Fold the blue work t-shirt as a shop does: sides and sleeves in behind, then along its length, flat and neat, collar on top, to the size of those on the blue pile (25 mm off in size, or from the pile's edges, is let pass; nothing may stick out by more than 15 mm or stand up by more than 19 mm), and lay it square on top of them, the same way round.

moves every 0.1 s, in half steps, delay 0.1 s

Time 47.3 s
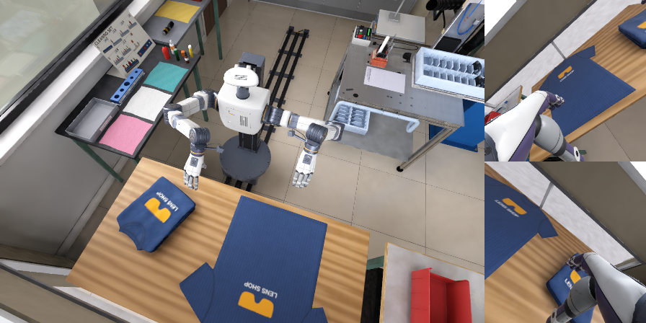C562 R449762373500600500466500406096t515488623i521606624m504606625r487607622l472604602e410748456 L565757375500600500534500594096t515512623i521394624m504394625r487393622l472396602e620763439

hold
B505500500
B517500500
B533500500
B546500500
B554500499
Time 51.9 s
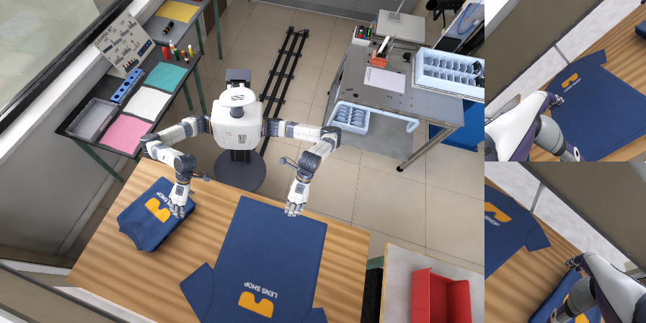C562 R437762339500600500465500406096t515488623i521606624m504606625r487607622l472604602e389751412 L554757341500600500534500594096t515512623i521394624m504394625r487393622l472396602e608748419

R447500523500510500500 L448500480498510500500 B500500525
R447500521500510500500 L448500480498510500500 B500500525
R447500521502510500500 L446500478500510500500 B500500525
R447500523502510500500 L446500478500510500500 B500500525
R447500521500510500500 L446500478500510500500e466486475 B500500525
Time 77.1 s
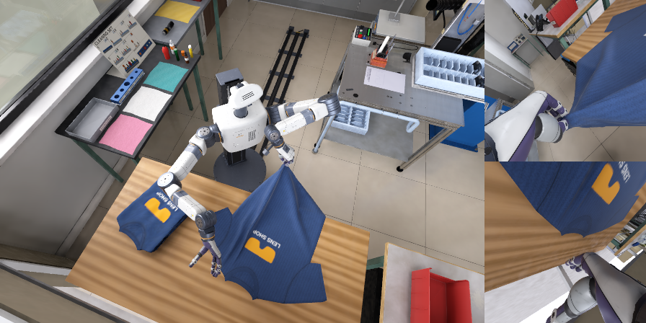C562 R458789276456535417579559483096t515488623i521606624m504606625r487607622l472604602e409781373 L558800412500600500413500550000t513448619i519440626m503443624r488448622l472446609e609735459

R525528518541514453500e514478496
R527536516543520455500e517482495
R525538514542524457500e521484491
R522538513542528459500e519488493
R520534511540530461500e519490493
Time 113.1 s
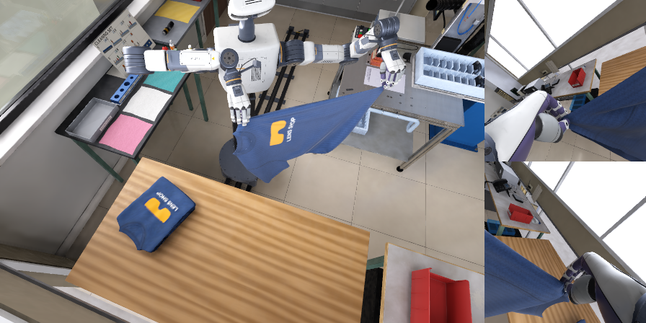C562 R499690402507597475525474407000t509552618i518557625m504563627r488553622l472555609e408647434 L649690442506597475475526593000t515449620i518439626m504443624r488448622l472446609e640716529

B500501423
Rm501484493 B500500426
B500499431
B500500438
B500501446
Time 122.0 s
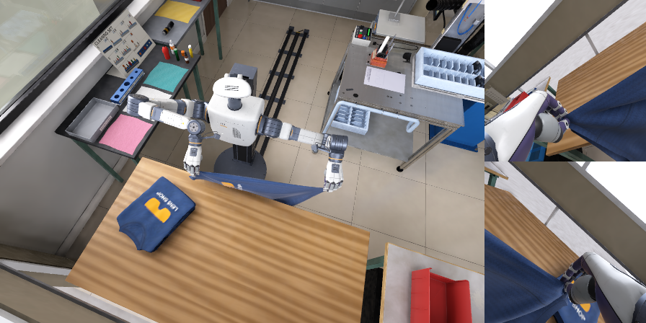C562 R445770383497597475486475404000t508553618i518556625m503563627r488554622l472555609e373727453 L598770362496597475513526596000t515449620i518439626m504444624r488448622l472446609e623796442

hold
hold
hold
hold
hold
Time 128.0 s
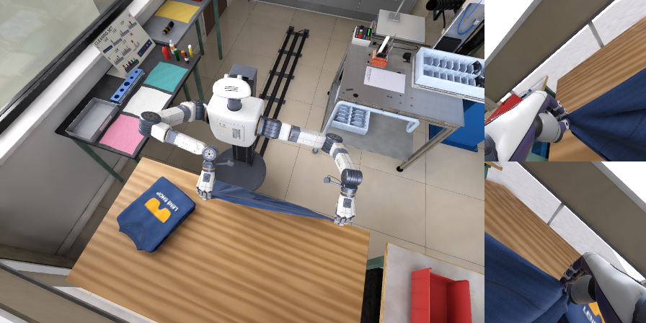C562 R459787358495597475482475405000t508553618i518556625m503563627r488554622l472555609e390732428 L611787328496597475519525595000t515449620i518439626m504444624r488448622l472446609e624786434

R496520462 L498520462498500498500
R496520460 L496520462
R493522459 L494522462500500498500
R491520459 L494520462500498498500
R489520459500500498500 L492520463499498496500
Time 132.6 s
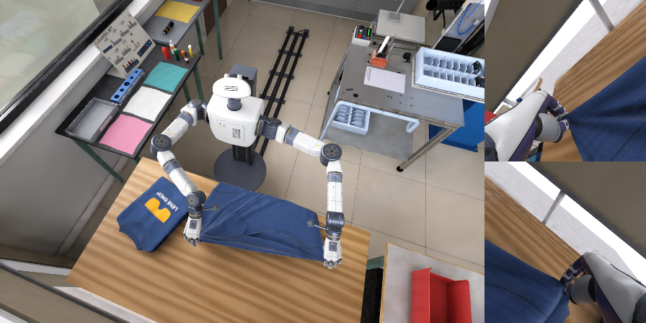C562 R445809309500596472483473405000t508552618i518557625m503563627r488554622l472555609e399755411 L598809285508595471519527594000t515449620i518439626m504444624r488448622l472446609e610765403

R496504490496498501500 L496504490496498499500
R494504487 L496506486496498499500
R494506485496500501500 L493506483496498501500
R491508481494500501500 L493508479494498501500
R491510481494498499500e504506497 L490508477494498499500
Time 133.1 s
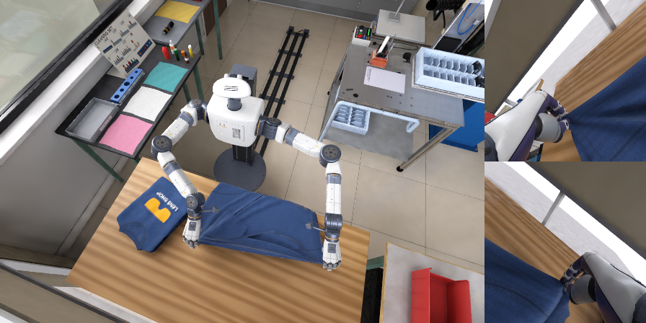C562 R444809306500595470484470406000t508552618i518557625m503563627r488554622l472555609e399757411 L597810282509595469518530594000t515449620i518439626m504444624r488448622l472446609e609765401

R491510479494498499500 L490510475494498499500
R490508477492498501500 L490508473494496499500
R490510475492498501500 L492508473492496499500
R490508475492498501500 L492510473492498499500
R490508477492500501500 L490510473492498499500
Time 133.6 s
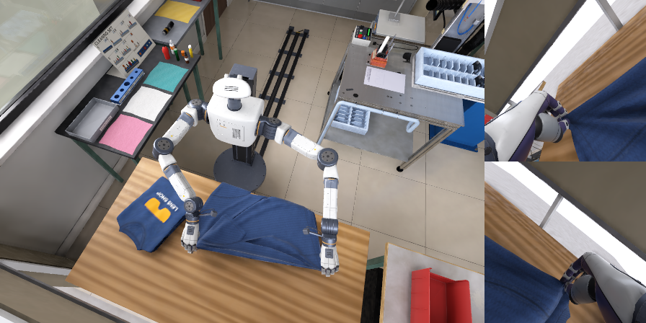C562 R442812301500593464486465407000t508552618i518557625m503563627r488554622l472555609e401760410 L595812276510593463515535592000t515449620i518439626m504444624r488448622l472446609e605765396

R493510479492500501500 L490508473494498499500
R490510477494498499500 L490508473494496499500
R490510477494498499500 L492510473492496499500
R488510476492498501500 L490510473492498499500e483516480
R490508475492498501500 L490510473494498501500e481516483
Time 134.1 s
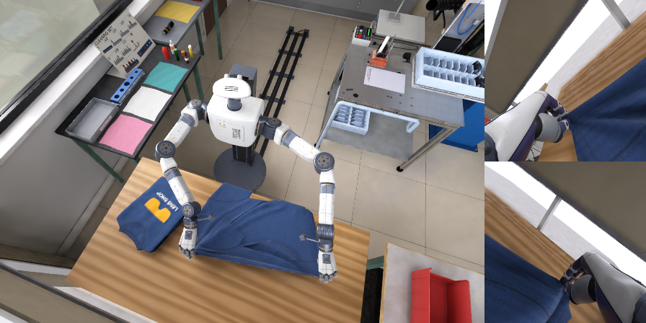C562 R439814295500591459487460409000t508553618i518557625m503563627r488554622l472555609e402765408 L592814268512590458513541590000t515449620i518439626m504444624r488448622l472446609e600766391

R490510477492498501500 L492510473494498501500e478514479
R490510477492500501500 L490508473492496499500
R490510477492500499500 L490510473492496499500
R490508475494498499500 L490510473492498499500
R490508475494498501500 L492510473494498499500t505475485
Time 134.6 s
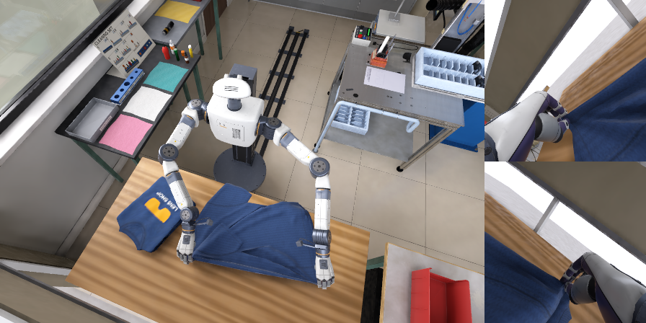C562 R437817288500588453489453412000t508553618i518557625m503563627r488554622l472555609e406770406 L589817261512587452511547588000t515449620i518439626m504444624r488448622l472446609e593770385

R490510475492498501500 L492508473494498499500
R490510477492500501500 L490508473494496499500
R490510477492500499500 L492510473492496499500
R490510477492498499500 L490510473492498499500
R490510475492498501500 L491510471492498499500
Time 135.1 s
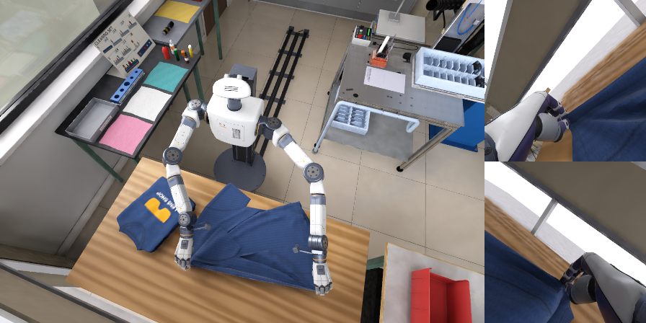C562 R435819282501586448490449415000t508553618i518557625m503563627r488554622l472555609e410775405 L587819255514584448509551586000t515449620i518439626m504444624r488448622l472446609e588773381

R492508475494498501500 L492508473494496499500
R490508477494498501500 L492510473494496499500
R491508481494500501500 L492508477494498501500
R491508483494500501500 L493506479494498499500
R496504485494500501500 L493504483
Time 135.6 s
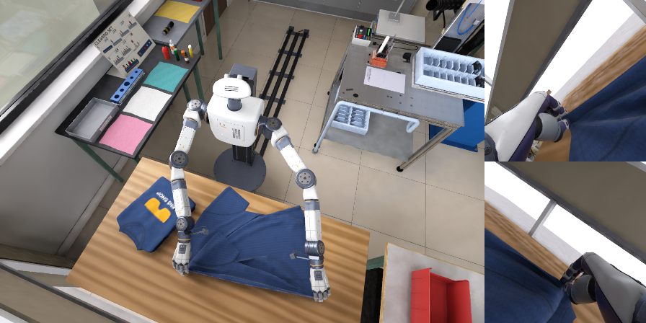C562 R432821276501583444492444418000t508553618i518556625m503563627r488554622l472555609e417780403 L584821248515581444508556583000t515449620i518439626m504444624r488448622l472446609e579778375

R496504488 L496506486
R497504492496500501500e524518500 L499502492498500500500
R497500494e520510499 L499500494e481512495
Re512504500 L499498496e485508496
Le492512499
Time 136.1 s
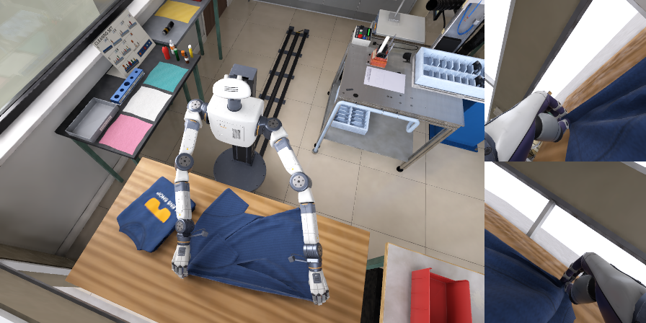C562 R431822274501581441493441420000t508553618i518556625m503563627r488554622l472555609e423784402 L583822245516580442507558581000t515449620i518439626m504444624r488448622l472446609e573781373

hold
hold
hold
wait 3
Rt511521488i502481492m502485493 L500498500t505477486i502525489m501509496
R500498498t509509496i502488495m501489495r500502500l500503500 L500496500t503489494i502518493m501505498r500497500l500497500
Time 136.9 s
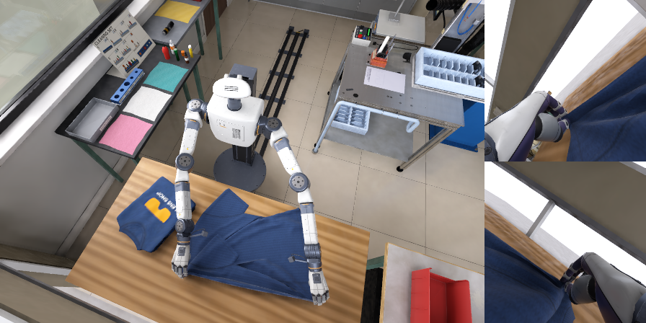C562 R431822274501581441493441420000t508553618i518556625m503563627r488553622l472555609e423785402 L583822245516580442507558581000t515449620i518439626m504444624r488448622l472446609e572782373

R500496498t507491503i500499499m501494497r500505500l500506500 L500494498t501508502i503508497m500499500r500494500l500494500
R500496500t504479505i498508501m500499498r500508499l499508500 Lt500519505i503500499m500494501r500492500l500490500
R500494500t506476506i498510501r500507500l500507500 L500496500t499521505i501499499m500494501r500492500l500494500
Rt507478505i498511501m500502499r500506500l501506500 L500496500t499519503i501495500m500494501r500493500l500494500
R500496500t502491502i499506501m500503500r500504500l501504500 L500496500t500508500i501496500m500496500r500495500l500496500
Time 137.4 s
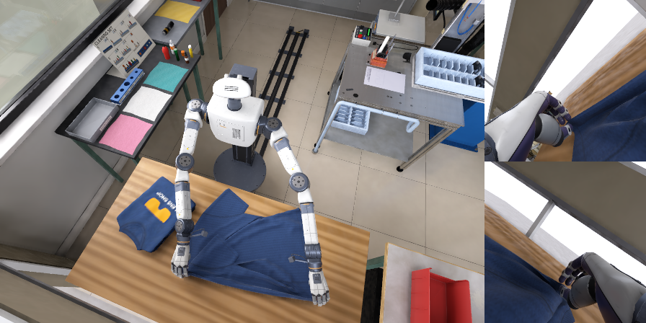C562 R431821274501581441492441420010t514536623i522559625m504561625r488561621l472563609e423784402 L583821245516580442507558581010t515465624i521440625m504439625r488440622l472437609e572782373

R500496500t500496500i500505500m500505500r500505500l500505500 L500496498t500503500i500496500m500496500r500495500l500495500
R500496498t498500499i501502500r500504500 L500496498t500501500i500496500m500496500r500496500l500496500
R500496500t499497499i501504500m500505500r500505500l500505500 L500496500t500504500i500495500m500495500r500495500l500494500
R500496500r500504500 L500496500t500503500i500496500
R500494500t500495500i500505500m500505500r500505500l500505500 L500494500t500504500i500495500m500496500r500495500l500495500
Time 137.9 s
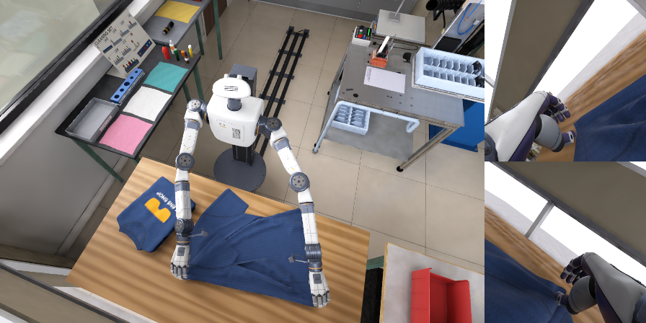C562 R431820273501581441493441420028t515525624i521568625m504568625r488569622l472571610e423784402 L583820245516580442507558581029t515475625i521432625m504431625r488431622l472429610e572781373

Lt500503500m500497500
R500496498t500495500i500505500m500505500r500505500l500505500 L500496500t500505500i500495500m500495500r500495500l500496500
R498496498 L500496500l500496500
R500496500t500495500i500505500m500505500r500505500l500505500 L500494498t500505500i500496500m500496500r500496500l500495500
R500496500 L500494500t500504500i500497500m500496500r500497500
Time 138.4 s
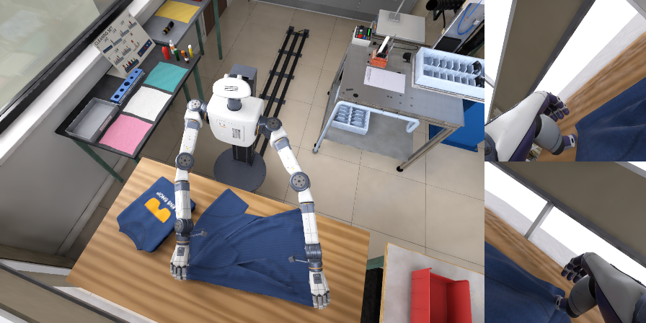C562 R431819273501581441492441420040t515519624i521574625m504574625r488575622l473577610e424783402 L583819245516580442507558581040t515480625i521426625m504426625r488425622l472423610e572781373

R500496500 L500496500
hold
R500498500 Lr500499500
hold
hold
R500498500502500500500 L500496500
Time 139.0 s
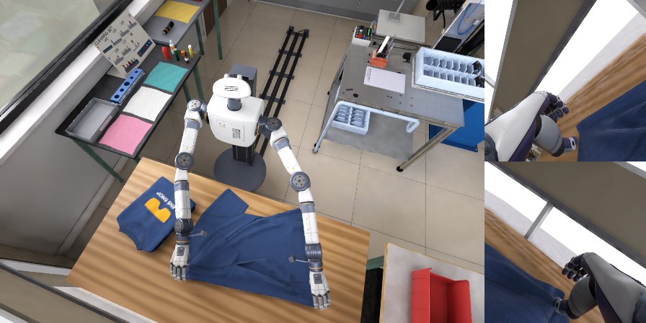C562 R431818273501581441492441420047t515516624i521578625m504578625r488578622l472580610e423783402 L583818245516580442507558581047t515484625i521423625m504422625r488422622l472420610e573780373

R500494500 L500494500i500499500l500499500
R502488502502500500500e494500501 L500488502502500502500
R503482504504498499500t500499500m500501500r500501500l500501500 L499482504504498501500t500501500r500499500
R501476506506500499500 L499474506504498501500
R501470508506500499500i500501500 L498468511507500503500i500499500m500499500
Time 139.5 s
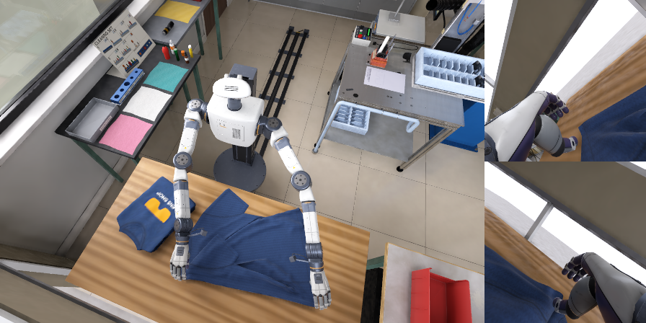C562 R431815274501582443493443418047t515516624i521578625m504578625r488579622l472581610e422782402 L583816245516581443506556582048t515484625i521422625m504422625r488421622l472419610e573778373

R504464512506500499500 L498466514507500503500
R507462517508498501500t500499500i500501500m500501500r500501500l500501500 L501462520509498503500t500501500r500499500l500499500e529452518
R508460523510500500500 L500462524509498505500
R510464527512500500500 L501462530511498504500
R515464532512502500500 L498468537513498504500
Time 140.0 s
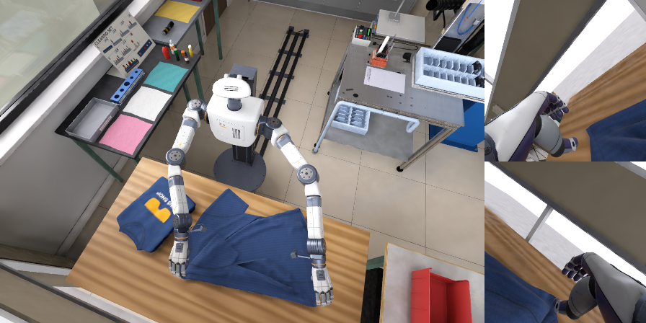C562 R433806278501586449492449414049t515515624i521579625m504579625r488580622l472582610e414775404 L583807250514585449504551586049t514485625i521421625m504421625r488420622l472419610e580768376

R518466540514504500500 L501470542513496504500
R520466549514504500500 L502472552513494506500
R525466557514504500500 L502472562515494506500
R530468564514504500500e466456517 L503472570515494506500e558486547
R535470569514504502500 L504474574513494506500e556490548
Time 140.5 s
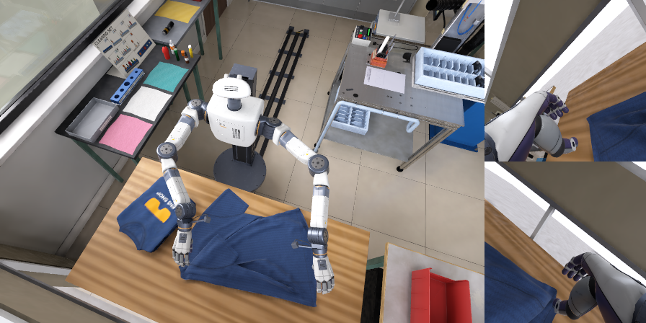C562 R438798290500591459489459409050t515515624i521579625m504579625r488580622l472582610e405766407 L583799263512591460498541591050t514485625i521421625m504421625r488420622l472419610e592760385

R536472575514504502500 L504476578513494506500e555494552
R539476579516506501500 L503480581515496506500
R539478579516506499500 L503482583515496506500
R539482579516504499500 L503486583515494506500
R539486579516504501500e492468513 L503488581515494504500
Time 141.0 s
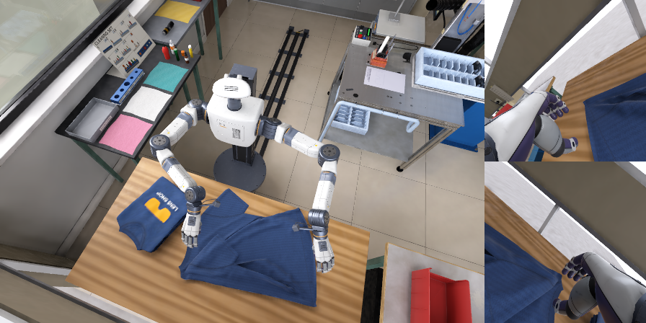C562 R447792310498595470485470406050t515515624i521579625m504579625r488580622l472582610e398756411 L584794284510595471492530595050t514486625i521421625m504421625r488420622l472419610e605759398

R539490577516504501500e498468511 L500492577515494504500
R538496573514504500500e499474508 L499496571513496506500
R536500571512504498500e497478509 L497500569513496506500
R535502569512504498500 L497502567511496504500
R535502567510504498500 L494502566511496504500
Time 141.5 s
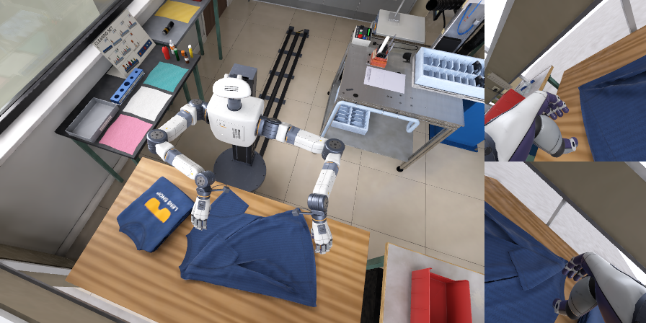C562 R457790330497598481482481404050t515515624i521579625m504579625r488580622l472582610e397749414 L584793304507598482486519597050t514486625i521421625m504421625r488420622l472419610e614763409

R535506569510504498500 L494504566511496504500
R535508569510504498500 L494506566511498504500
R536510571510502498500e507484503 L492506566509498503500
R537512569510502498500 L492508566509496503500
R537514569510504498500 L492510566509496505500
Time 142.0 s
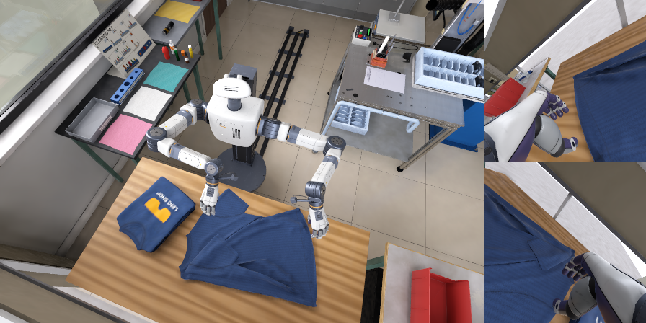C562 R466792348498599488479488403050t515515624i521579625m504579625r488580622l472582610e397746415 L582794321504599489483512598050t514486625i521421625m504421625r488420622l472419610e619770417

R535518569510504498500 L492514564511496504500
R535518567510504498500 L489514560511496504500
R532520564510502498500 L489514556509498503500
R529520556508502499500e515498494 L492516550507498503500
R524518549506502499500e515494496 L492514542507498503500
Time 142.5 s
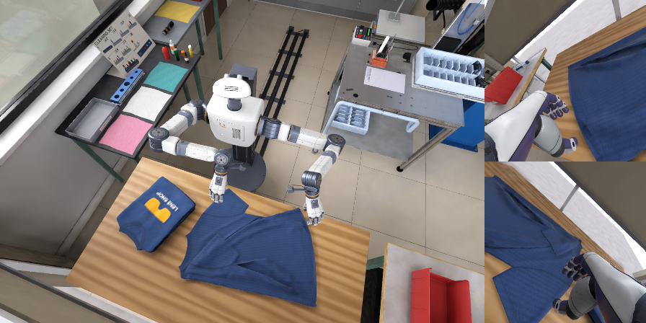C562 R474796365499600496476496403050t515515624i521579625m504579625r488580622l472582610e400745414 L580797337501600496479504598050t514486625i521421625m504421625r488420622l472419610e622776425

R520514537506502499500 L493512533507498503500
R515512528 L494510525
R511510520504502499500 L495508517
R508506513 L498504511502498500500
hold
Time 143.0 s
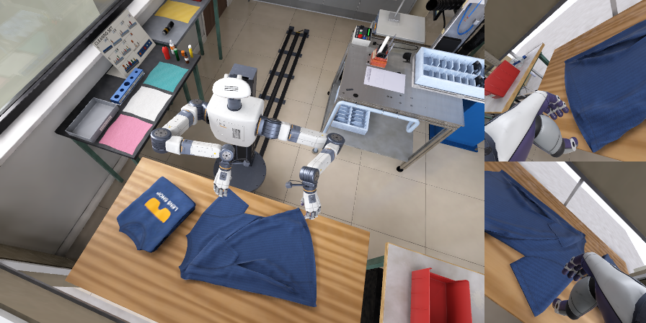C562 R479800373500600500474500403050t515515624i521579625m504579625r488580622l472582610e403745413 L578800344500600499478501598050t514486625i521421625m504421625r488420622l472419610e623780429

hold
hold
L501502492500502502500
L501504482
L500506464500504500500
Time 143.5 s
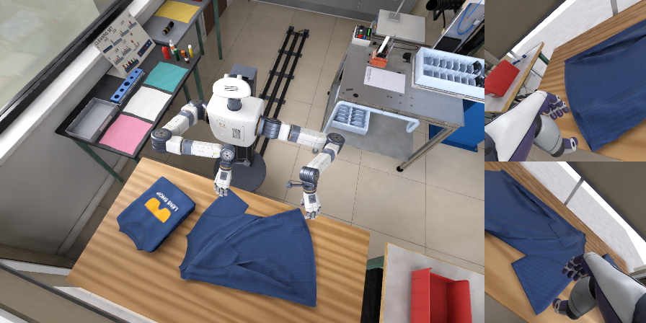C562 R479800374500600500474500404050t515515624i521579625m504579625r488580622l472582610e404745413 L579800343499600500478500597050t514486625i521421625m504421625r488420622l472419610e623780429

L501508445500506500500
L501508429500506500500
L502510421500506500500
L503510417498508498500
L503512417498508498500e476460453
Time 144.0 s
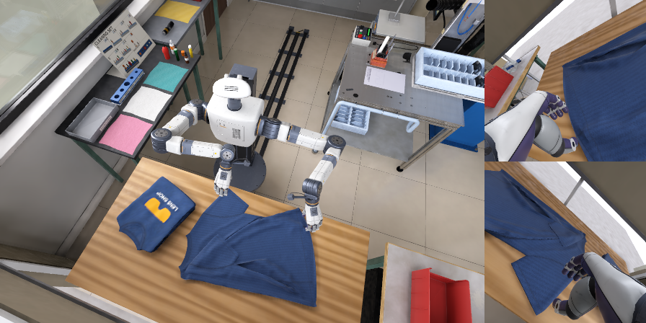C562 R479800374500600500474500404050t515515624i521579625m504579625r488580622l472582610e404745413 L579802327499600501483499598050t514486625i521421625m504421625r488420622l472419610e621773421

L503510417498508500500e472456450
L503508417498508500500
L503510417498508500500
R500500500 L501512417500508500500
L501510415498508500500
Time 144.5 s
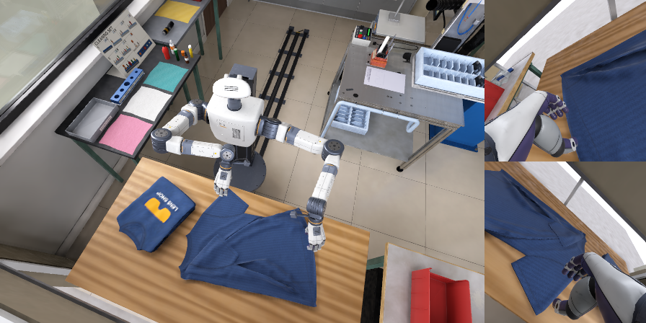C562 R479800374500600500474500404050t515515624i521579625m504579625r488580622l472582610e404745413 L579805306499600501490499600050t514486625i521421625m504421625r488420622l472419610e613763407

L503510415498508500500
L503510417498508500500
L503510417498508500500
L502510425498506498500e436496439
L502508435498506498500
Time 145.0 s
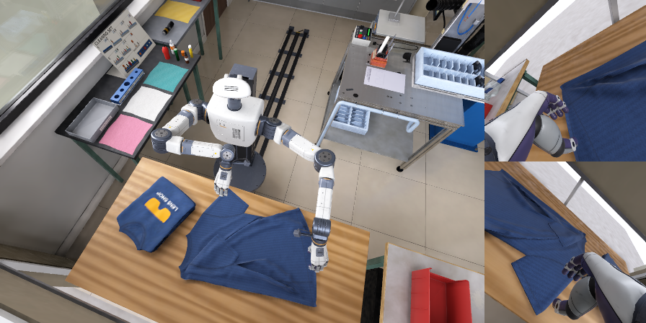C562 R479800374500600500474500404050t515515624i521579625m504579625r488580622l472582610e404745413 L580808283499600501498499600050t514486625i521421625m504421625r488420622l472419610e596759388

L501504453
L501504469500502500500
hold
hold
L500500500
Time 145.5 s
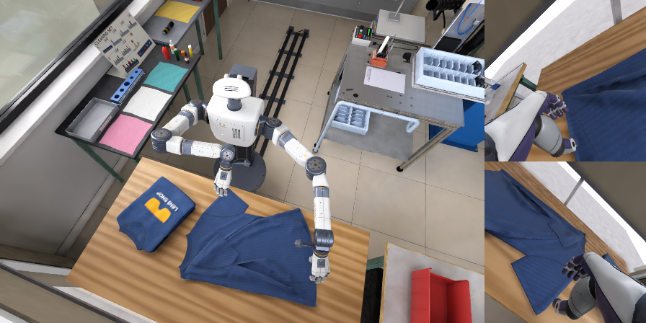C562 R479800374500600500474500404050t515515624i521579625m504579625r488580622l472582610e404745413 L580809276499600501500499600050t514486625i521421625m504421625r488420622l472419610e588761382

hold
hold
L502500500
L507500503 B500500499
L511500504 B500500497
L515500506500498500500 B500500495
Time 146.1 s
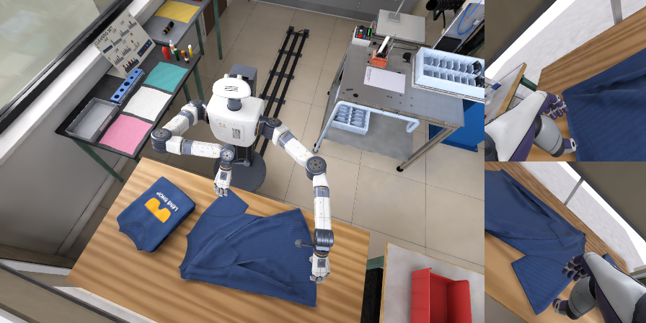C562 R479800374500600500474500404050t515515624i521579625m504579625r488580622l472582610e403745413 L580809276500600500500500600050t514486625i521421625m504421625r488420622l472419610e588761382

L517498507 B500500493
L524500510500496500500 B500500492
L528500514500496500500 B500500491
L535500515500496500500 B500500489
L537500516500494500500 B500500487
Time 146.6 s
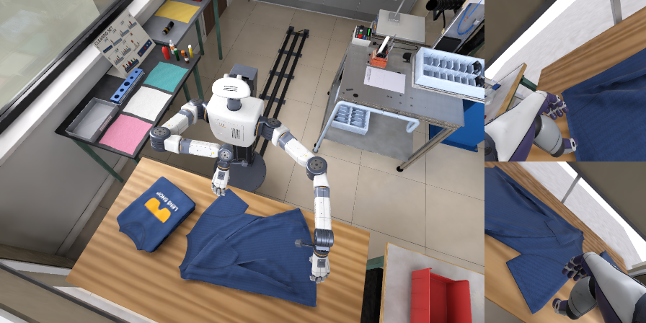C562 R475800374500600500470500404050t515515624i521579625m504579625r488580622l472582610e401745416 L580809276500600500500500600050t514486625i521421625m504421625r488420622l472419610e589761382

L541500518500494500500 B500500486
L546500521500494500500 B500500485
L550500522500494500500 B500500484
L554500524500492500500 B500500483
L556500523500492500500 B500500481
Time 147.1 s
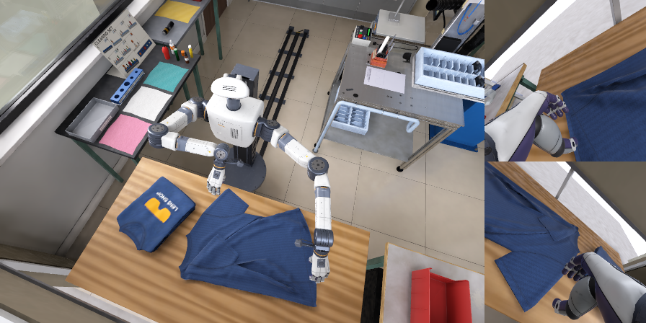C562 R469800375500600500465500406050t515515624i521579625m504579625r488580622l472582610e398745420 L580809276500600500500500600050t514486625i521421625m504421625r488420622l472419610e590762382

L559500525500492500500e533500531 B500500480
L563500526500492500500e533500529 B500500479
L565500528500490500500 B500500479
L568500530500490500500 B500500478
L570500531500490500500 B500500477
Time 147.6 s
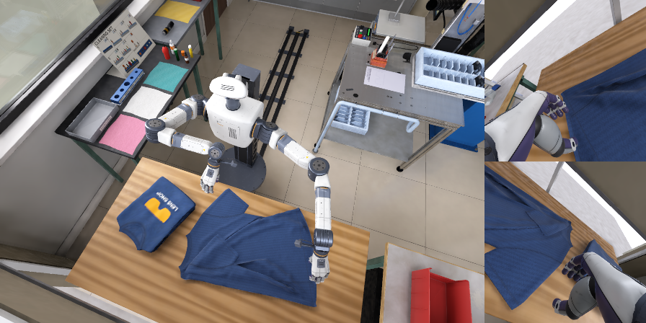C562 R461800377500600500458500409050t515515624i521579625m504579625r488580622l472582610e393745428 L580809276499600500500500600050t514486625i521421625m504421625r488420622l472419610e591763382

L572500533500490500500 B500500476
L574498533500490500500 B500500476
L572500533500490500500 B500500476
L574500533500490500500 B500500475
L576500532500490500500 B500500475
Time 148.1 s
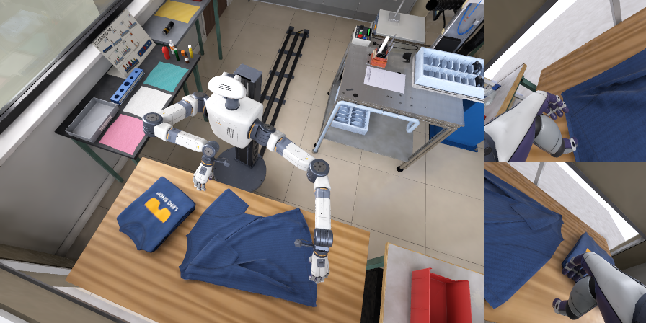C562 R451800381500600500450500413050t515515624i521579625m504579625r488580622l472582610e388745437 L580809276499600500500500600050t514486625i521421625m504421625r488420622l472419610e592767381

L576500532500490500500 B500500475
L574500533500490500500 B500500476
L574502533502490500500 B500500475
L574500533502490500500 B500500476
L572500531500490500500 B500500476
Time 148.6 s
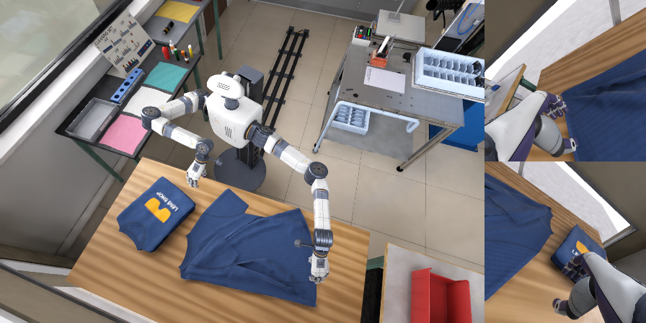C562 R441800386500600500442500419050t515515624i521579625m504579625r488580622l472582610e384745449 L579809276499600500500500600050t514486625i521421625m504421625r488420622l472419610e590773380

L572500531500490500500 B500500477
L569500529500490500500 B500500477
L568500530500490500500e520524525 B500500478
L563500528500492498500e516534524 B500500478
L561502527500492498500 B500500479
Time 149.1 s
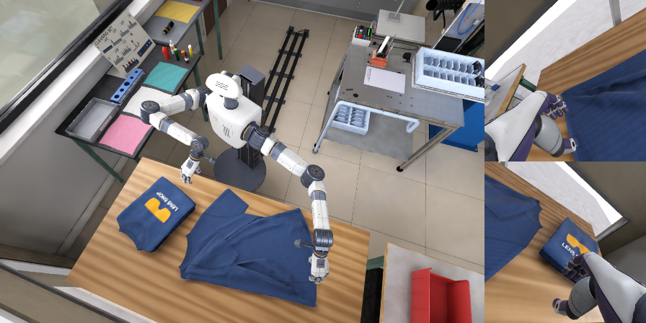C562 R433800390500600500436500423050t515515624i521579625m504579625r488580622l472582610e381745456 L579809276499600500500500600050t514486625i521421625m504421625r488420622l472419610e588778380

L559502525500492500500 B500500481
L556502523502492500500 B500500482
L552500522500492500500 B500500483
L548500521500494500500 B500500484
L546500519500494500500 B500500485
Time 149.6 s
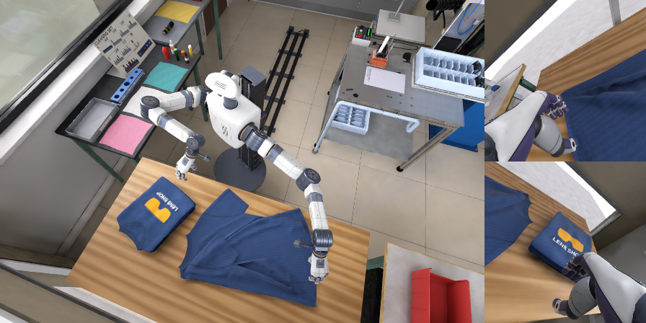C562 R427800394500600500430500428050t515515624i521579625m504579625r488580622l472582610e380745464 L579809275499600500500500600050t514486625i521421625m504421625r488420622l472419610e584784378

L541500516500494500500 B500500487
L537500514 B500500488
L533500515500496500500 B500500489
L526498512500496500500 B500500491
L522500509 B500500493
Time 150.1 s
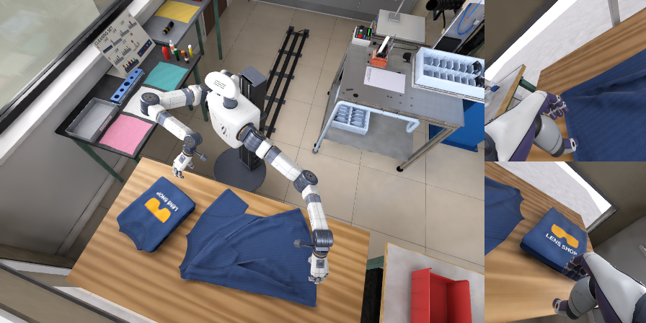C562 R422800398500600500427500432050t515515624i521579625m504579625r488580622l472582610e379745471 L579809275499600500501500600050t514486625i521421625m504421625r488420622l472419610e580788377

L517500507500498500500 B500500494
L513502506 B500500496
L509500503500498500500 B500500497
L504500501
hold
